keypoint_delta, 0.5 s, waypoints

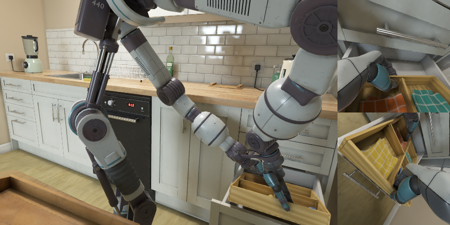R 412 485 643, 22 74 -63, 50 47 73, 1, tips 20 48 153, 27 69 155, 6 70 154. L 533 614 996, 58 69 -43, -39 -23 -89, 3, tips 22 -45 154, 30 -68 154, 6 -69 154. Base. Camera 1128, 1 25 97, 100 -3 0

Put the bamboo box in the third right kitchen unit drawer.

R500499501503500502499496495t503526489i502476490m500493496 L499498499496499491505504512t500507499i500492500m500492500 B500500500
